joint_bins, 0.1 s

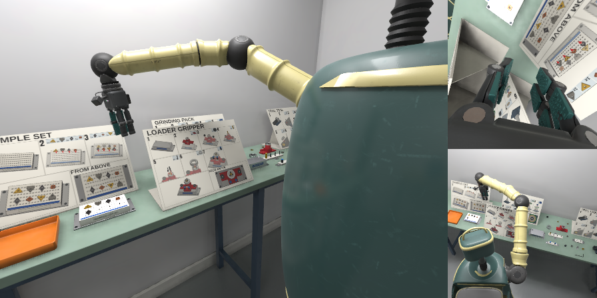R joints 122 5 62 68 124 88 -39, 835 100 1137, 0 -13 -99, 100 4 -1, 42. Torso joints 603. Base. Camera 35 418 1276, 64 -72 -28, -75 -66 -2

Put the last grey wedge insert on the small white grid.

129 128 126 124 131 131 139 97 128 128 128 128
